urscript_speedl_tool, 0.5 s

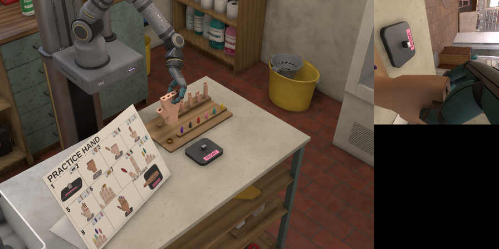R -59 1072 1458, -46 79 -41, 67 1 -74, 22, tips 13 22 104, 18 56 105, 4 56 105. Base. Camera 1251, 0 63 77, 100 0 0

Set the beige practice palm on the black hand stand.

speedl(in_tool([0.023, 0.221, -0.018, 0.00, 0.00, 0.01]), a=5)
rq_move(232)
set_thumb([0.000, 0.000, 0.000])
set_index([0.000, 0.000, 0.000])
set_middle([0.000, 0.000, 0.000])
set_base([0.000, 0.000, 0.000])
